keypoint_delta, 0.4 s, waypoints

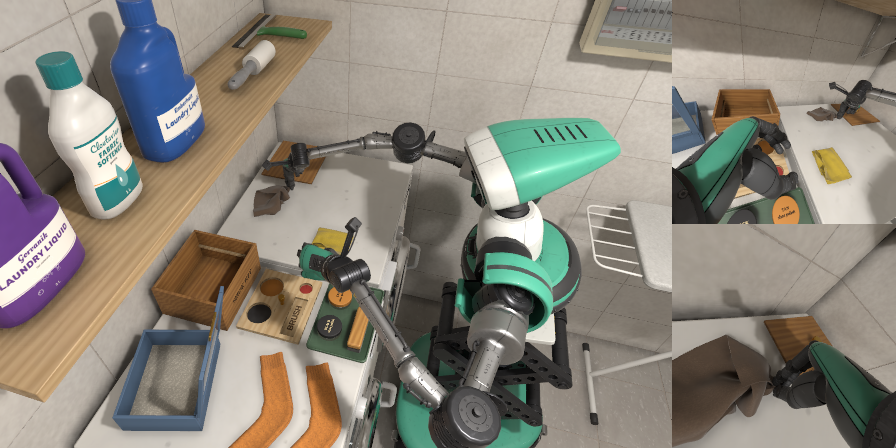R -158 1007 1226, -1 100 2, -31 -2 95, 0, tips 15 37 126, 24 49 125, 6 48 126, -10 40 61, -21 40 55. L -31 832 744, 19 71 68, 96 1 -28, 36, tips 15 -22 124, 24 -72 125, 6 -72 126, -10 -40 66, -22 -39 59. Base. Camera 1043, 0 70 71, 100 0 0

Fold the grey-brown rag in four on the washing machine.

R542427474504500499497500496t501518494i498494498m499492496r500501497l500501497 L500500501505500498496500500t500500500i500500500m500499500r500500500l500500500 B500500500
